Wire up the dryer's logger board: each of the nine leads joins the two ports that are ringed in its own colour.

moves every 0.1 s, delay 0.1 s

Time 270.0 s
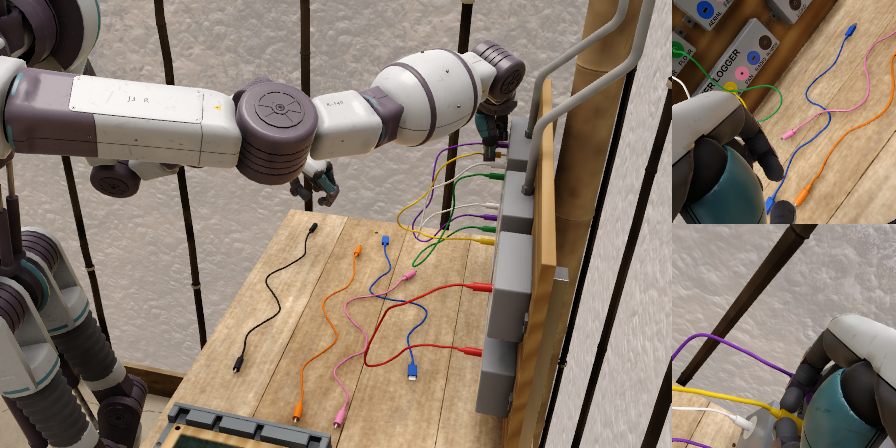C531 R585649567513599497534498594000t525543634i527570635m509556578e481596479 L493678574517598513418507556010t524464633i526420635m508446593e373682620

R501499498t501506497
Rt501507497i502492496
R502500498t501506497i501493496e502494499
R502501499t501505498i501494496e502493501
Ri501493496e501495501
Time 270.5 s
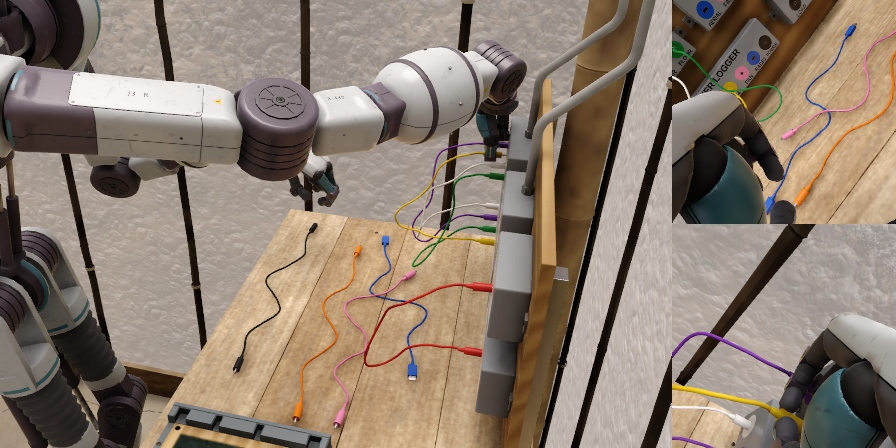C531 R585649567513599497534499594000t525543633i527570635m509556578e481594478 L493678574517598513418507556010t524464633i526420635m508446593e372682620

Rt501507497
Rt501508497i502491495
Rt501509496i502490494
Rt501510496i502489493
R501500500499497498500t502517492i503483489m500500501
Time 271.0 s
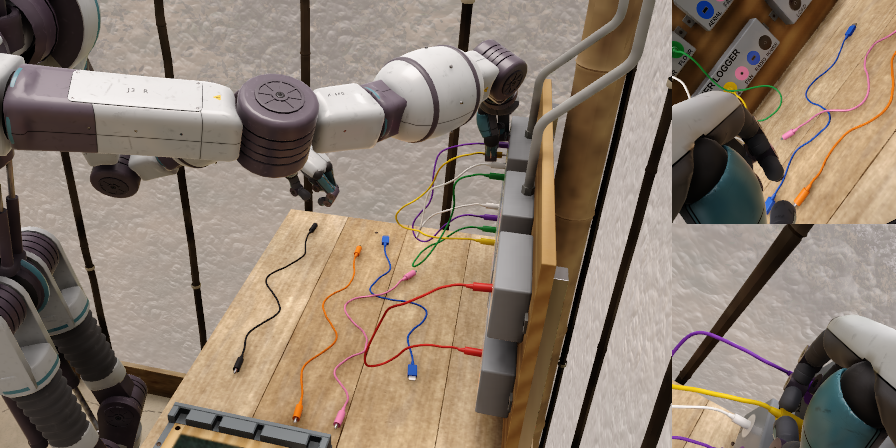C531 R585649566513599497534499594000t525544633i529570635m509556578e481593478 L493678574517598513418507556010t524464633i526420635m508446593e372682620

R501500500498491494500t503523487i504478484e502496497
R502500500498489493500i504477484
R503499498t503524487e502493498
R504499497e501493501
R504499497500499500500t502524486i505477484m500500499e501492502
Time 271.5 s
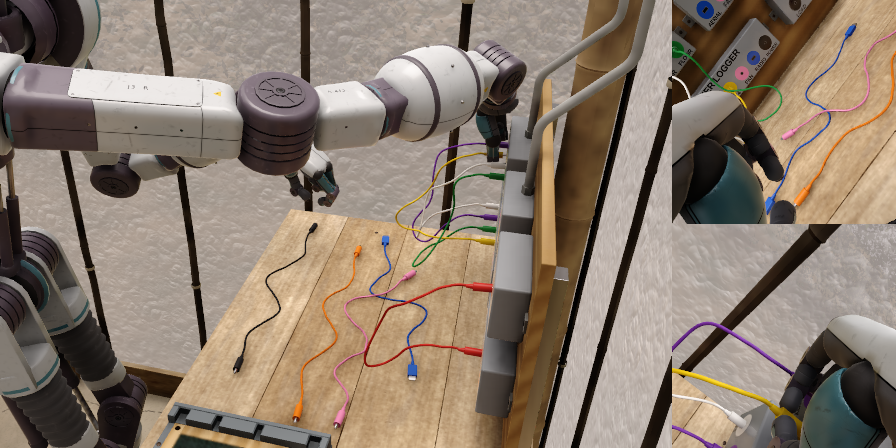C531 R586649566520598496524499597000t527544634i528570635m509556579e482591478 L493678574517598513418507556010t524464633i526420635m508446593e373682620

R504499497
R505500496
R506500496
hold
hold
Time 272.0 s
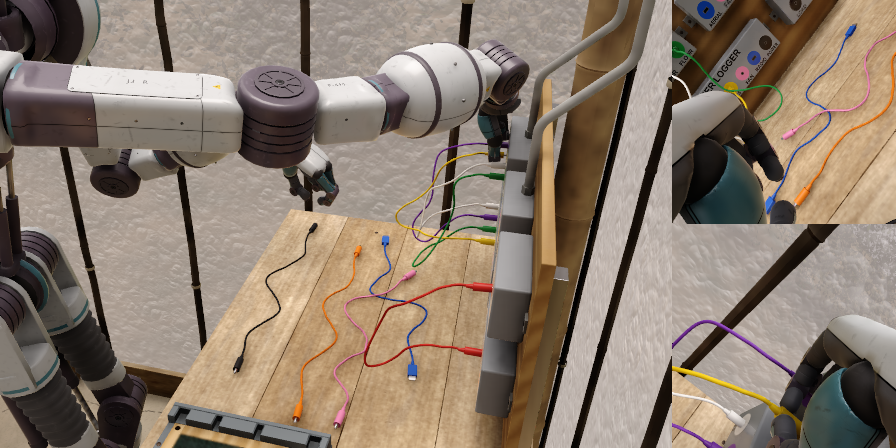C531 R587648566520598496523499597000t528544634i527570635m509556578e482590479 L492678574518598513418507556010t524464633i526420635m508446593e373682620

hold
hold
R502500498t500519489i504480487
R501500500t500508497i502492496
Rt500499500i499500500
R500501500i499501500
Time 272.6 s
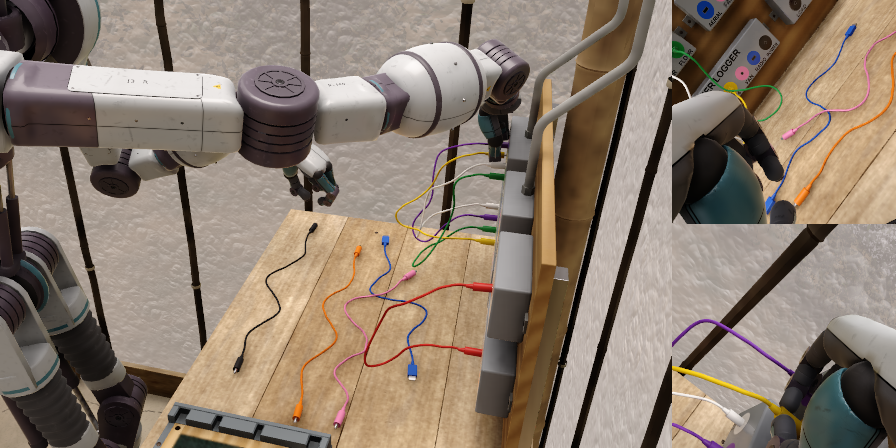C531 R587648566520598496523499597000t527544634i528570636m509556578e482590479 L493678574517598513418507556010t524464633i526420635m508446593e373682620

R497502500499501499500t500499500
R494503501496500498500t500499500i500501500
R489503502494500497500t501497500i500503500
R486504502494500496500t500494499i499506499m500499504
R489503501t499494499i499507499m500499507
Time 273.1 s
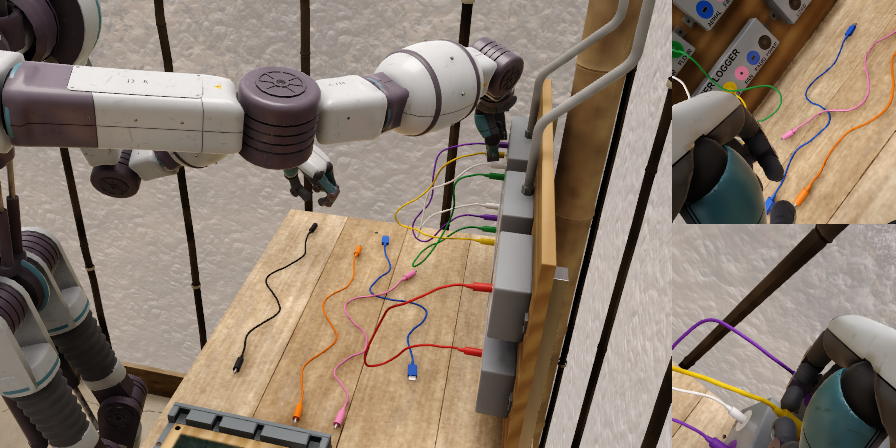C531 R584649566523597490523504597003t527541634i527573636m509556578e482589474 L493678574517598513418507556010t524464633i526420635m508446593e372682620

Rt498497500i500504500m500500507
R500500500500500500500t498498500i500501500m500500508
Rt498499500i500499500m500500507
Rt498499500m500499506
Rt498500501
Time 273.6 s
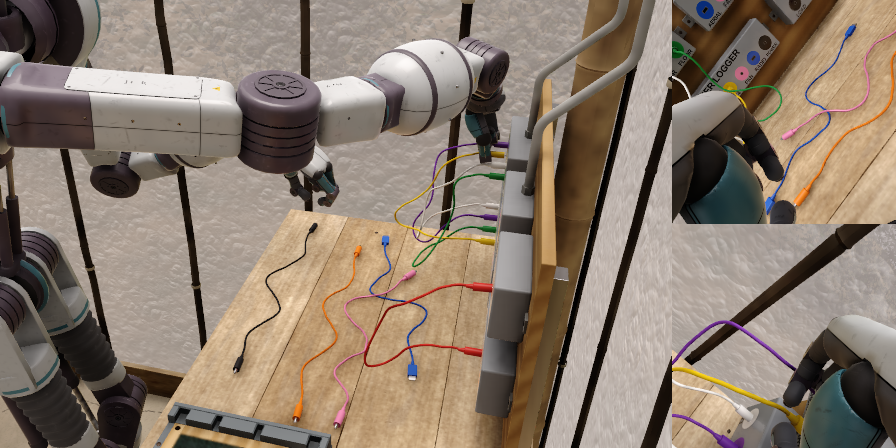C531 R582649567525596488524506597008t525537633i526578635m509555590e483589473 L493678574517598513418507556010t524464633i526420635m508446593e373682620

Rt499504500i500497500m500500502
Rt500505500i500495500
Rt501505500i501495500
Ri501495500
Rt500503500i500495500
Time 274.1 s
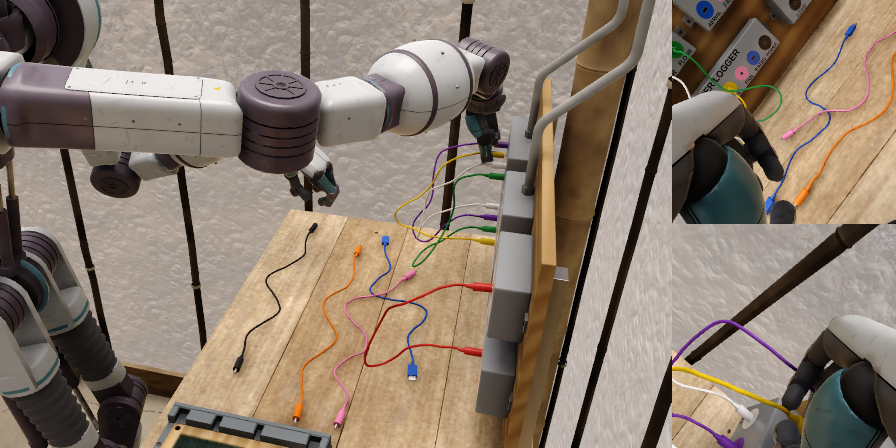C531 R583649567525596488523506597001t524542633i527573635m509554593e483589473 L493678574517598513418507556010t524464633i526420635m508446593e373682620

Rt500503500i500495500
Rt500504500i501495500
Rt500504500i500499500
Rt501503498i501496498m500500499
Rt501510495i502490494m500500496
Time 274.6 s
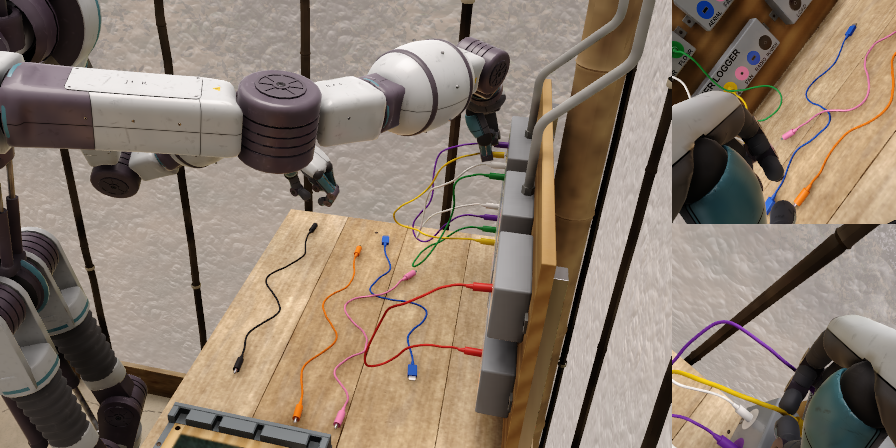C531 R582649567525596488523506597000t524545634i527568636m509554593e483589473 L493678574517598513418507556010t524464633i526420635m508446593e373682620

Rt502515491i503484490
Rt502516491i503484490m500500496
Rm500500496
Rt502516492m500500496
Rm500500496
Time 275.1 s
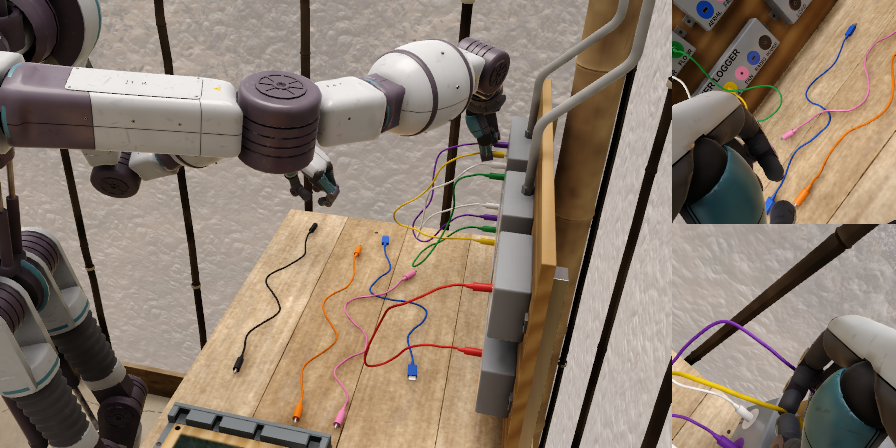C531 R583649567525596488523506597000t524547632i528566635m509554587e483589473 L493678574517598513418507556010t524464633i526420635m508446593e373682620

Ri503485491m500500496
R503500498
R507501496m500500496
R510501494
R512502492
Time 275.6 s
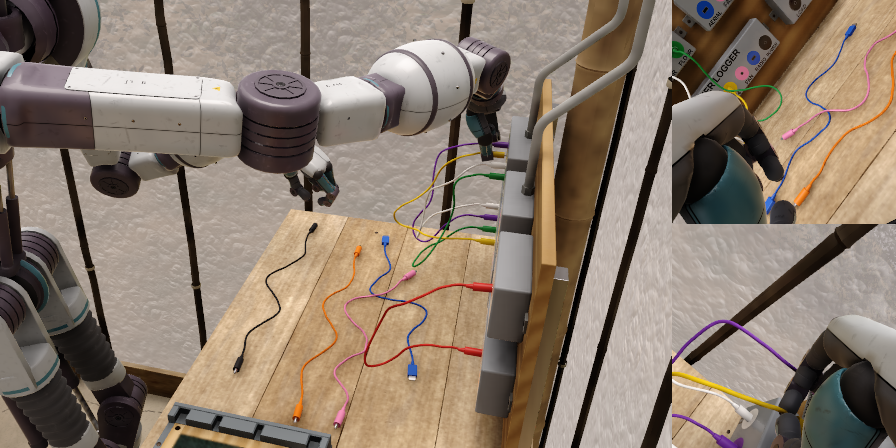C531 R583649566525596489523506597000t525547632i528566635m509555581e482589474 L492678574517598513418507556010t524464633i526420635m508446593e372682620

R513502491m500501498
R513501490
R513501489
R513504488
R513505489
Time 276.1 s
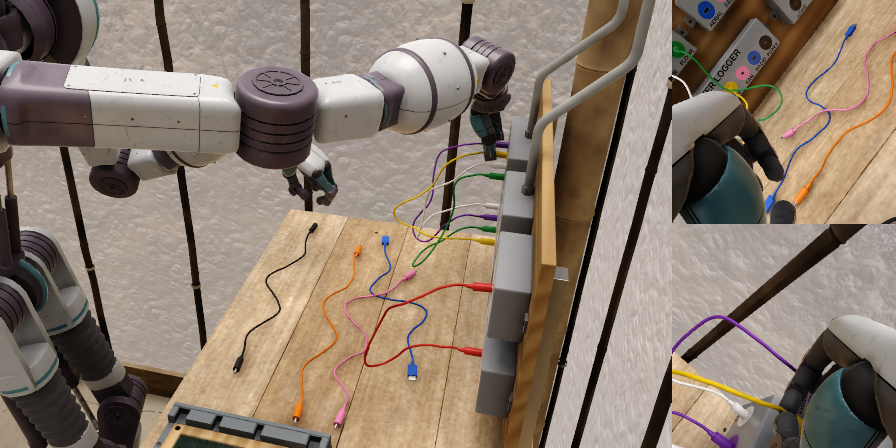C531 R585649566525596489523506597000t527547632i528566635m509556578e482589476 L492678574518598513418507556010t524464633i526420635m508446593e372682620

R513505491
R513504491
R512503490
R512503489
hold
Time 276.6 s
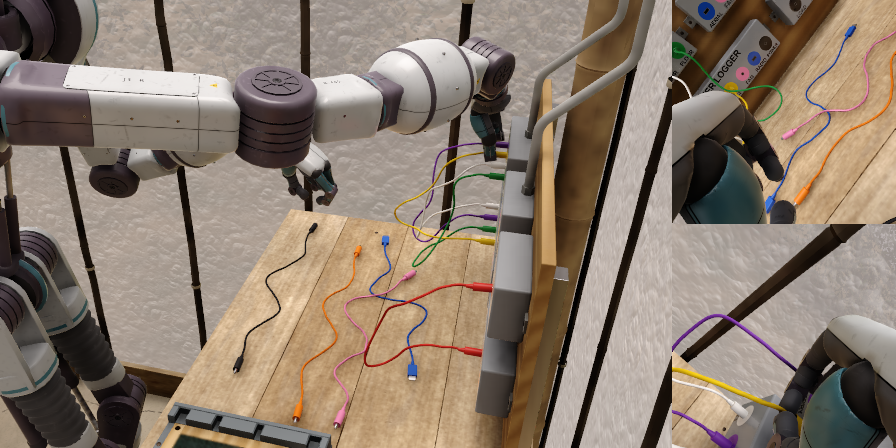C531 R585649566526596488523506597000t527547632i528566634m509556578e482589476 L492678574518598513418507556010t524464633i526420635m508446593e373682620

hold
R507502494t499515493
R502501499t499508496i502493495m500499504e501495499
R501501500t497495500i499507499m500498509
R502500499t497488501i498515500m500499509 L503502499
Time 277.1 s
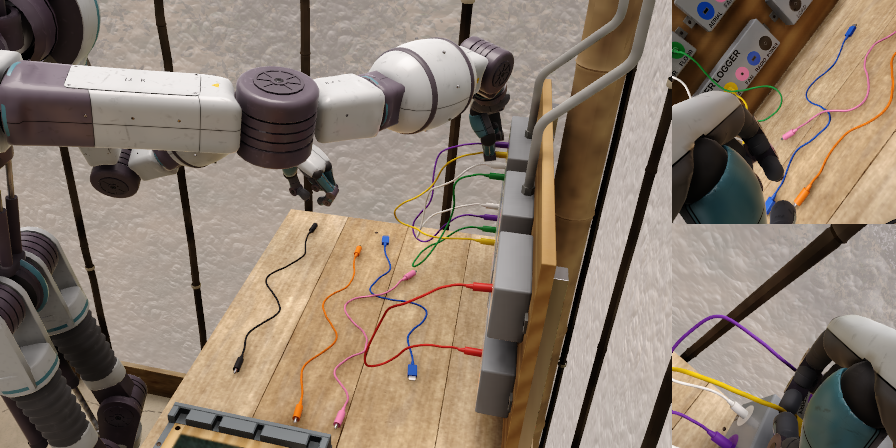C531 R585649566525596488523506597000t527546632i528568634m509554583e482588475 L493678573517598513418507556010t524464633i526420635m508446593e373682620

R500496500t497486502i497516501m500500508 L507505496500501499500
R496491500t498486502m500501507 L515508493500502496500
R488484495t499490501 L529514487499504493500e509505488
R479479488t500499500 L540519481498506491500e513506485
R469478476t500502500i500499500 L546522478498507490500e516505484
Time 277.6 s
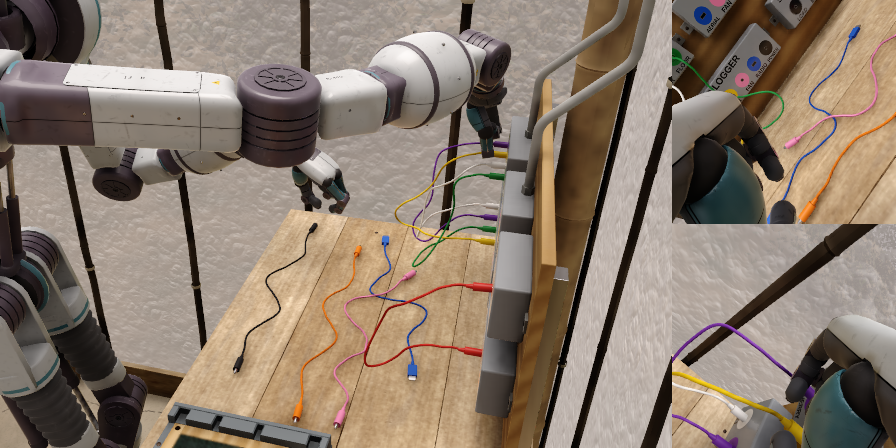C531 R580643565525596488524506597018t524531633i525584635m509555593e483585467 L503683569525596511421514560010t524464633i526420635m508446593e376683616

R461483465501501501500t500503500 L546523477499507489500e517504486
R459492456502504500500 L545523479499507489500e517503487
R462504452503508501500 L543525480499507490500e518503488
R468515450505512500500 L540525483499505492500
R474523450506515500500 L534525487499503494500
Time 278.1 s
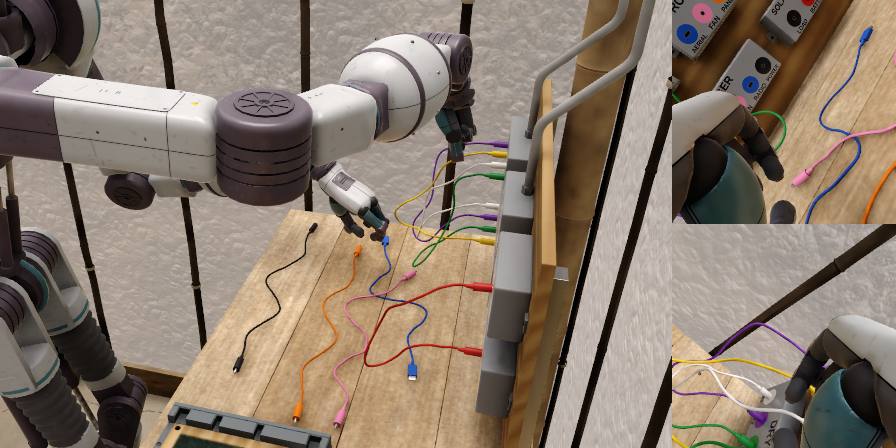C531 R562641545526596489533502594015t524533633i526583635m509555593e480583431 L526695558541591506432526568010t524464633i526420635m508446593e386685610

R478532450507517500500 L524521492499502496500
R482533451507518500500e477519447 L514514496
R484533452507519500500 L506507499
R485534454506520500500 L501502499
R485535457505520500500
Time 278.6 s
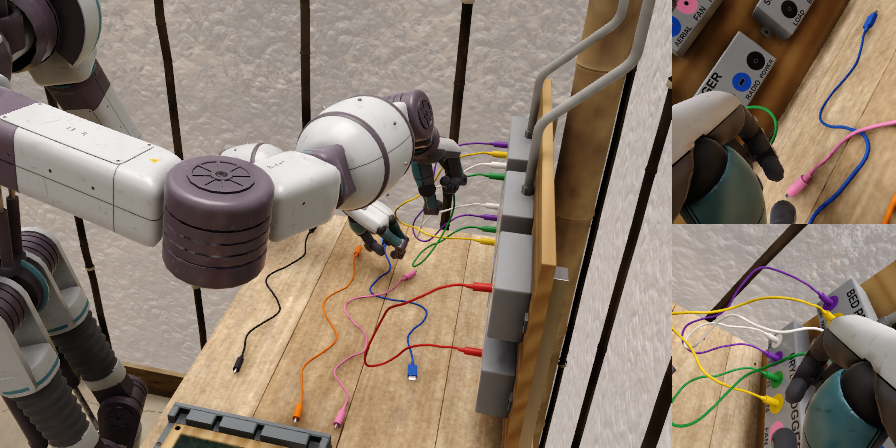C531 R553657521524597493561491579015t524534633i526583635m509555593e468594405 L533701556544590504434529569010t524464633i526420635m508446593e390685608

R487534459505520500500
R489531461504521500500
R490531462503521501500e478523479
R490529464503521501500e481520483
R490527465502521501500
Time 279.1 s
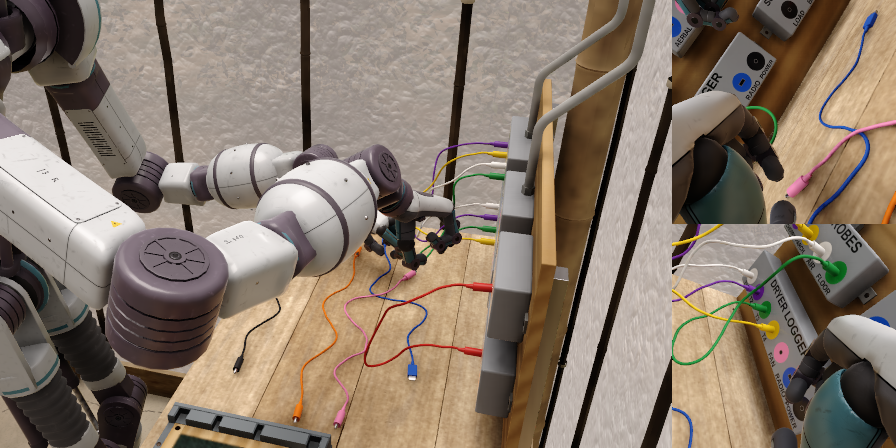C531 R547672501520598492585486551015t524534633i526583635m509555593e456607393 L533701556544590504434529569010t524464633i526420635m508446593e390685608

R490528467502521502500
R492527469502520503500
R493526469502521503500
R492527469501521503500
R492528470501521502500e489514497
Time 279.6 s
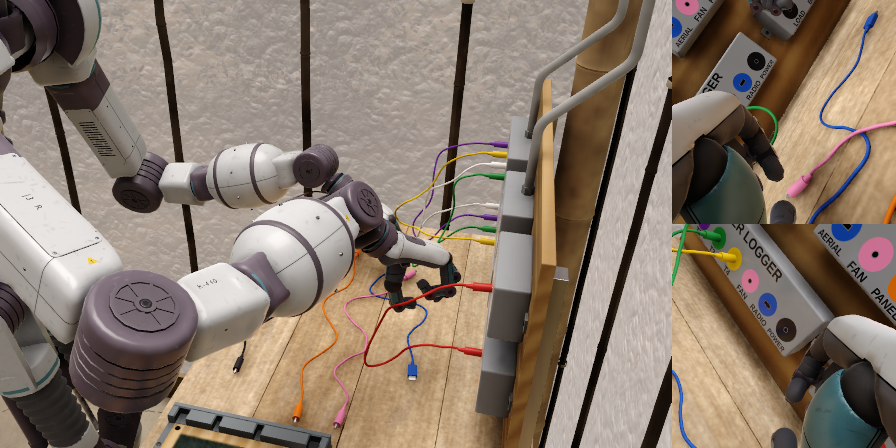C531 R542686484512599491598489517015t524534633i526583635m509555593e448617388 L533701556544590504434529569010t524464633i526420635m508446593e389685608

R493528470501520502500
R493530472501519502500
R493532475501517503500
R495527484500511502500
R498518493500505501500
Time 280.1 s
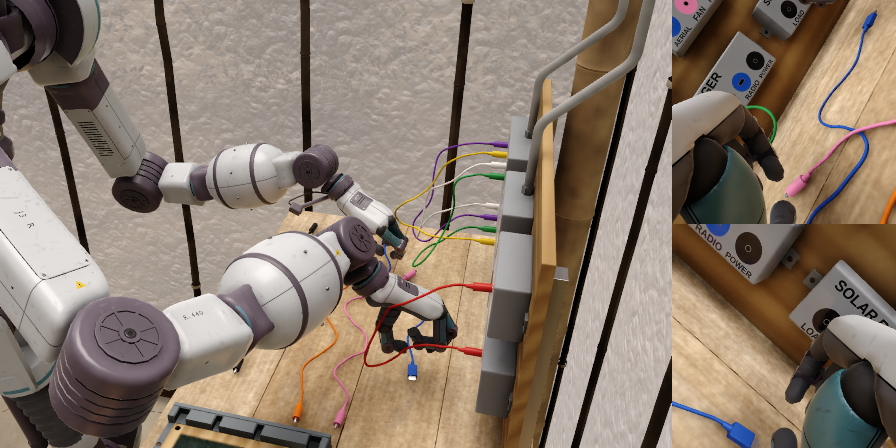C531 R538701471506599490599493487015t524534633i526583635m509555593e443625387 L533701556544590504434529569010t524464633i526420635m508446593e389685608

R500509499
hold
hold
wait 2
L506504497500500502500
L512508494501500503500
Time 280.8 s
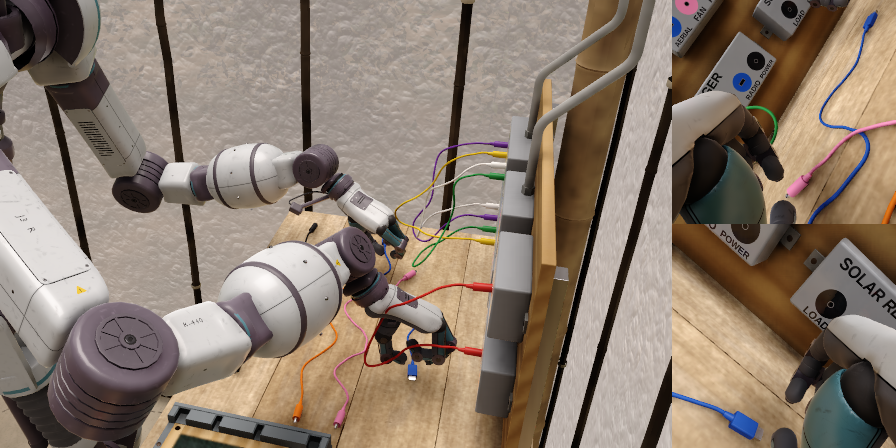C531 R538703471505599490599493486015t524534633i526583635m509555593e443626388 L533701556544590504434529569010t524464633i526420635m508446593e390685607

L518512490501501504500
R500501500 L520514488501501505500
L520514488501501506500
L517514490502500508500
L512513495503500511500
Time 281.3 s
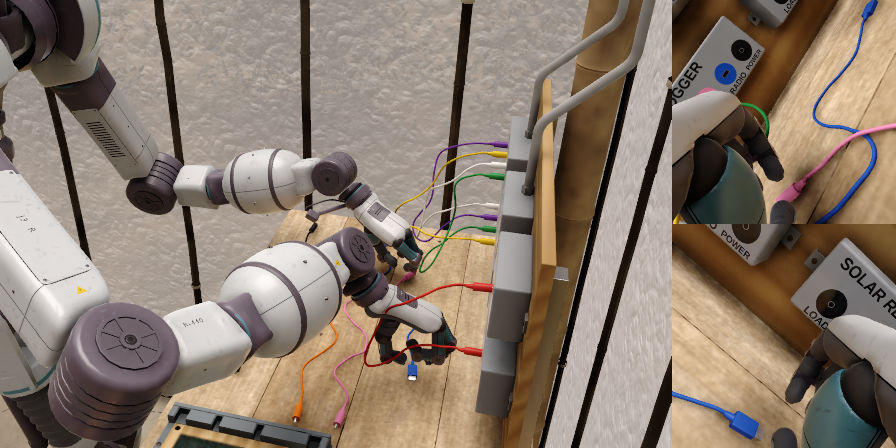C531 R538703471505599490599493486015t524534633i526583635m509555593e443626388 L542708551536593505432522570010t524464633i526420635m508446593e403683602

L507512497503500513500e527494490
Re502497500 L503509500503500511500
L501507499502500507500
L500504500
L500503500500500501500t500501501
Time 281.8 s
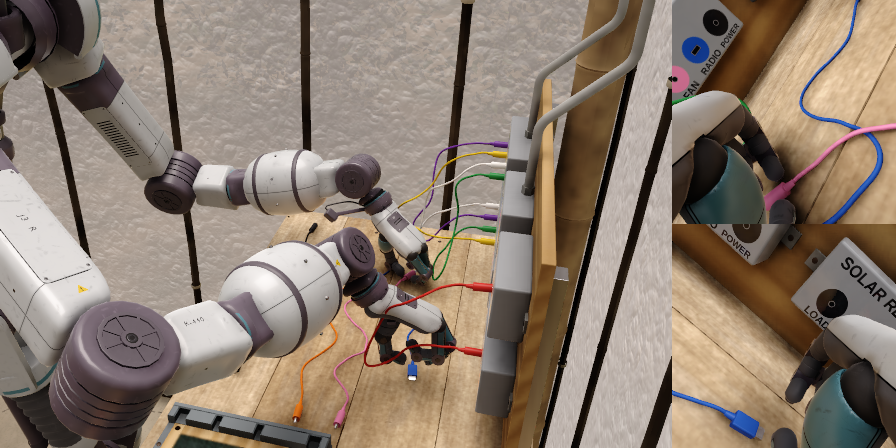C531 R538703471506599490599493486015t524534633i526583635m509555593e443625388 L544712550520597510430507571010t524463633i526420635m508446593e412680599

hold
L500503500t501502501
hold
Lt500497501i500503501
Lt500496501i500504501
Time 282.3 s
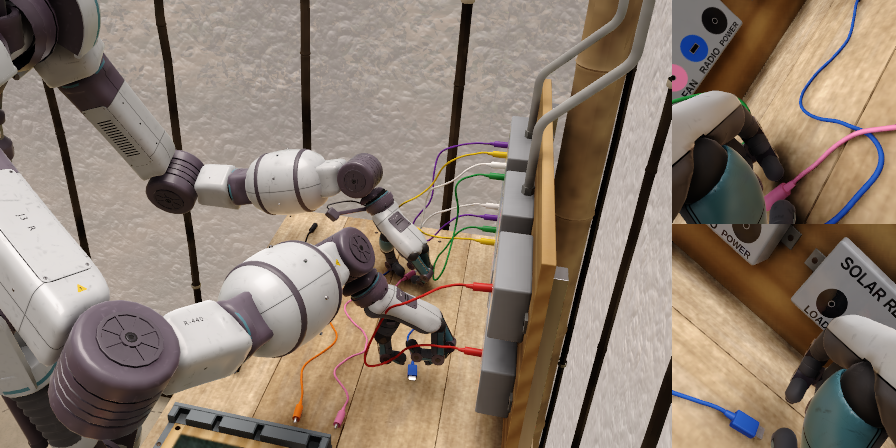C531 R538703471505599490599493486015t524534633i526583635m509555593e443625388 L544712549519598509430507571010t524463633i526420635m508446593e412680599

Li500505500
Lt501497500i501505500
Li501505500
Lt500498500i500505500
Lt500497500i500504500
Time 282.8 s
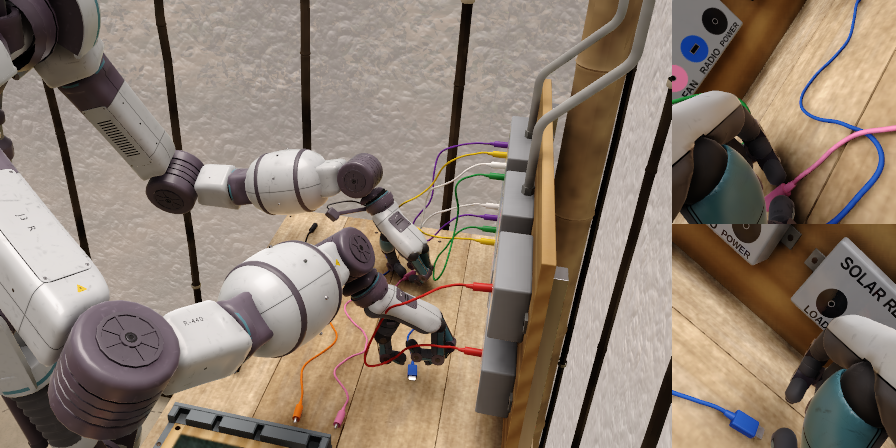C531 R538703471505599490599493486015t524534633i526583635m509555593e443625388 L544712549520598509430507571002t524458633i527427635m508446593e412680599

Lt500497500i500504500
Lt500501500i500500501
Lt501496498i501504498m500500498
Lt502491496i502509496m500501496
Lt502488495i502512495
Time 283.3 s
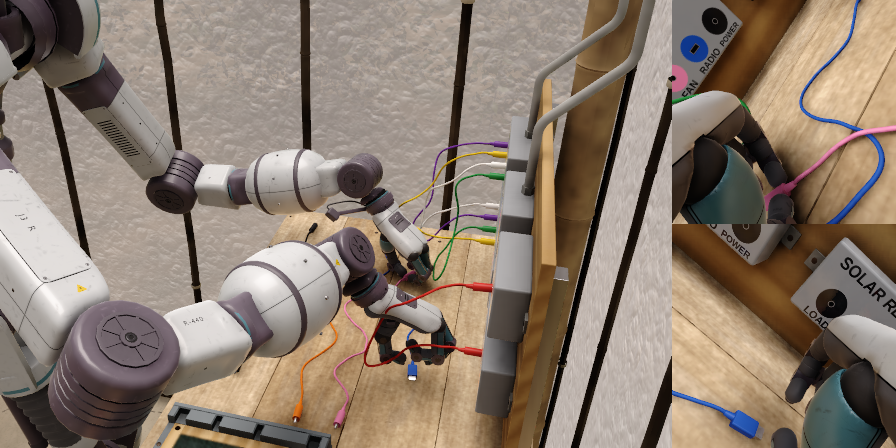C531 R538703471505599490599493486015t524534633i526583635m509555593e443625388 L544712549520598509430507571000t524456632i527429634m508446591e412680599

Li502511495m500500496
Lm500500496
Lt501489495i502511495m500500496
L499502501m500500496
Lm500500496
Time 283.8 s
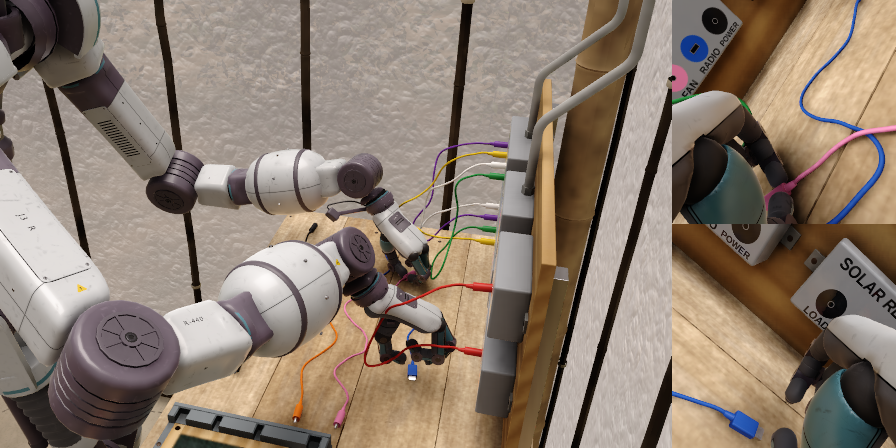C531 R538703471505599490599493486015t524534633i526583635m509555593e443625388 L544712549520598509430507571000t524456632i528429635m509446585e412680599

hold
L499501501503500497500t502489495i502512494m500500496
L499500500509499491500
L498500499513499486500
L498500498515499484500t502488495m500498499
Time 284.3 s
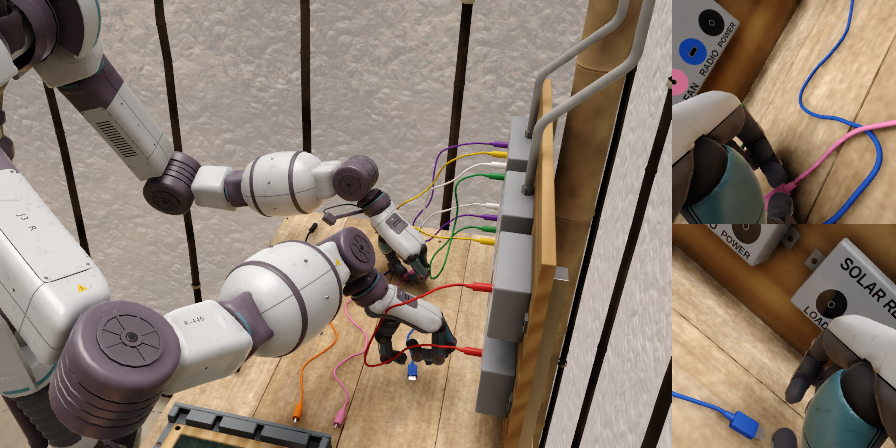C531 R538703471505599490599493486015t524534633i526583635m509555593e443625388 L544712550529594519430507571000t524456633i527429635m509446580e408682599

L498500499516499484500
L499500498516499484500
L499501498516499484500
L498501498515499484500
L498502499516498485500
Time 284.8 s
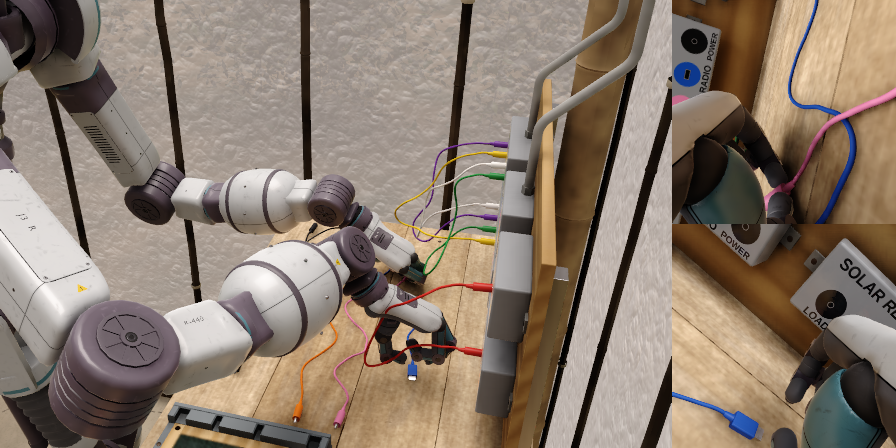C531 R538703471506599490599493486015t524534633i526583635m509555593e443625388 L545711550551576542430508571000t524456633i527429635m509444579e398686594

L498503499516498485500
L499500499512499484500e481507492
L498496499505500483500e480505500
L491490503497501484500e472505505
L479482506490502486500e461505508
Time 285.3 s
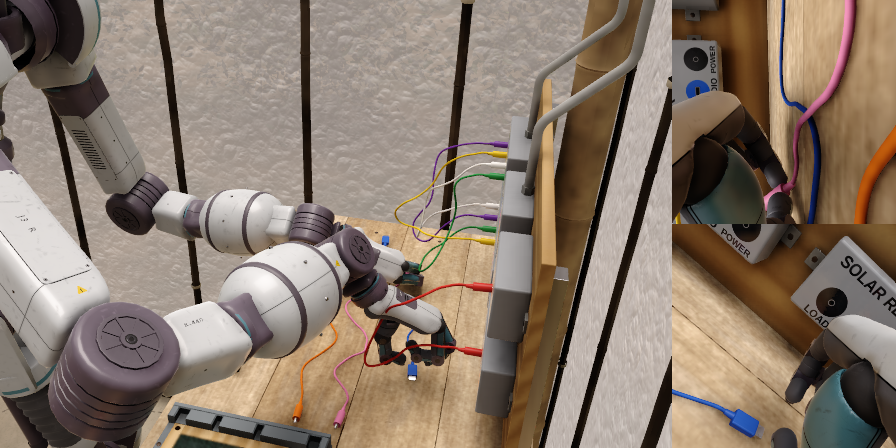C531 R538703471505599490599493486015t524534633i526583635m509555593e443625388 L544708551566555551431517571000t524456633i527429635m509444579e388690591

L469479510487503492500
L466480510488504501500
L475483508492503505500
L488492504496502504500
hold
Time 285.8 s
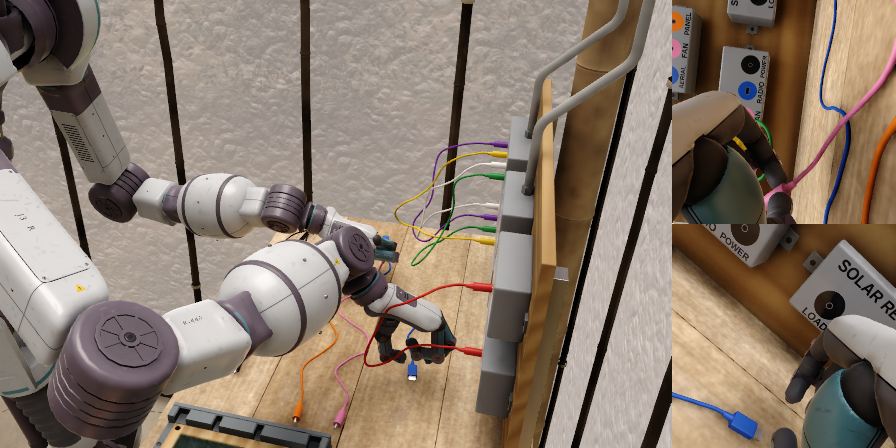C531 R538703471506599490599493486015t524534633i526583635m509555593e443625388 L532700554569561539435529570000t524456633i527429635m509444579e378688604

Lt502492497i502509496m500500499
Lt501495498i501506497
hold
Li501506497
L499501501
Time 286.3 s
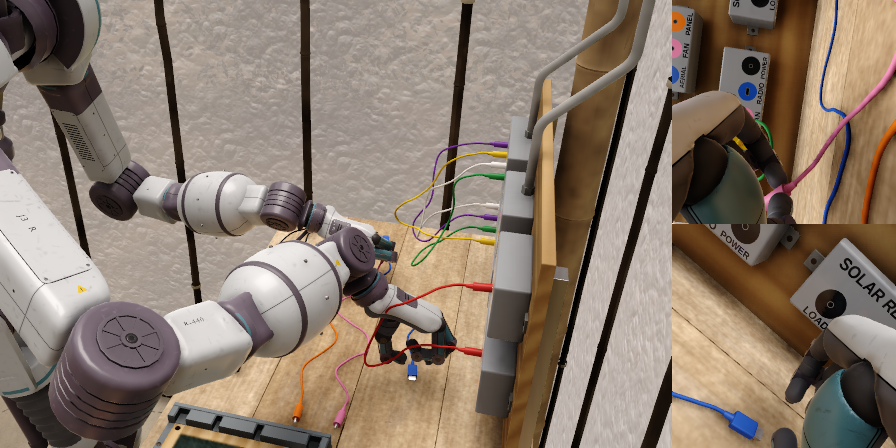C531 R538703471506599490599493486015t524534633i526583635m509555593e443625388 L532700554569561539435529570000t524456633i527429635m509444578e378688604

hold
L500500501
hold
hold
hold
L499493499
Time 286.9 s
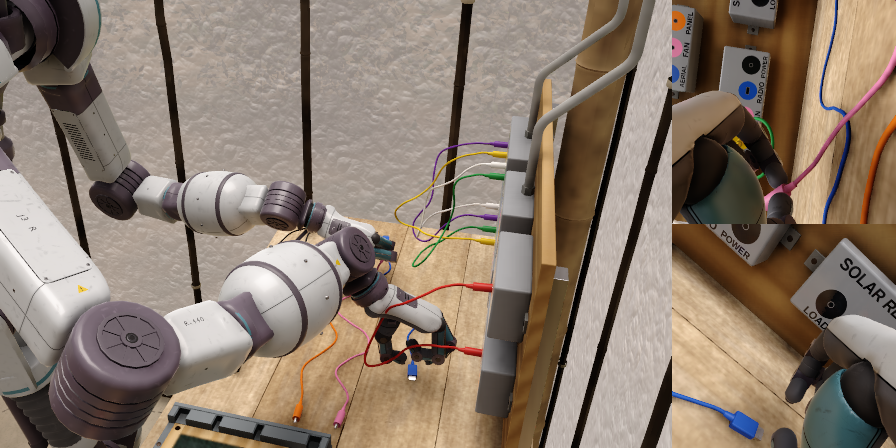C531 R538703471505599490599493486015t524534633i526583635m509555593e443625388 L532700554569561539435529570000t524456633i527429635m509444578e378688604

L499485497
L498479485501502502500
L497481473503505506500
L500483472506508510500t501494497
L503486479507511513500t501492496i501508496
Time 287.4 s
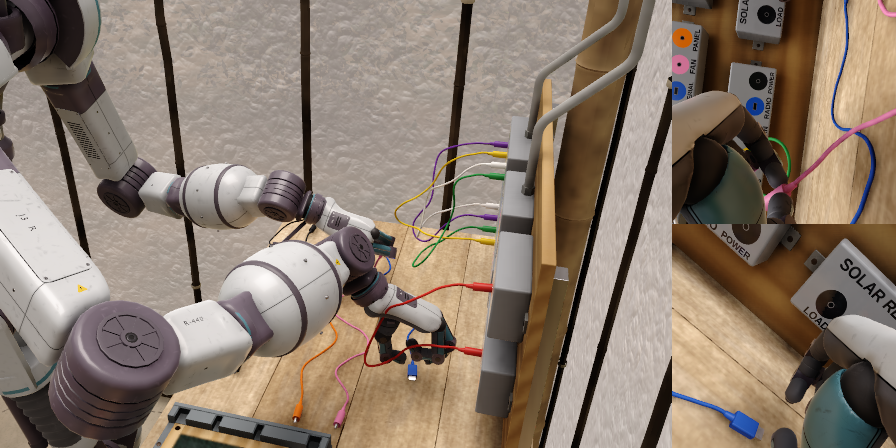C531 R538703471506599490599493486015t524534633i526583635m509555593e443625388 L530692546567564537437522575000t524456633i527429635m509444578e386686607

L506487487508512515500t501491496i501509496
L506488489508513515500t502490496i502510495
L506487490508513515500t502489495i502511494
L505487490508513516500t502488494i502512493
L505487491508513516500
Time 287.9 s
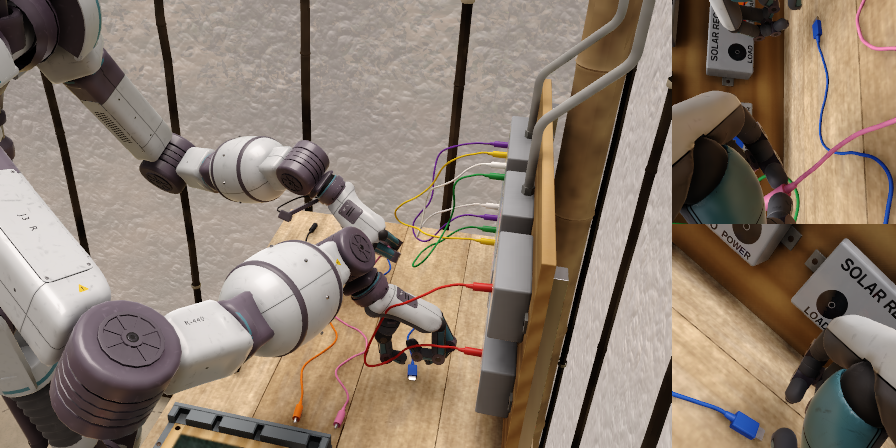C531 R538703471505599490599493486015t524534633i526583635m509555593e443625388 L532686539558574534453496588000t524456633i527430636m509444578e410674617

L505488491508514515500
L505488492508514515500
L504488494508513515500
L503488494508513515500
L503489494508514515500
